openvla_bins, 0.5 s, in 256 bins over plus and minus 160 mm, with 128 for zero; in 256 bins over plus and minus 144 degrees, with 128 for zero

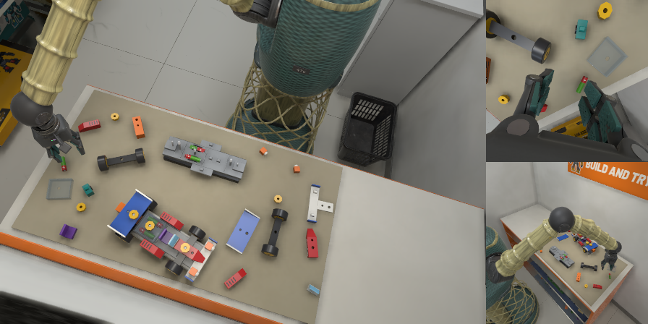R -530 -38 1011, -11 39 91, -90 36 -26, 55. Base. Camera 1083, 11 -40 -91

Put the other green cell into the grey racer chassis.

91 134 138 127 130 132 126 128 128 128
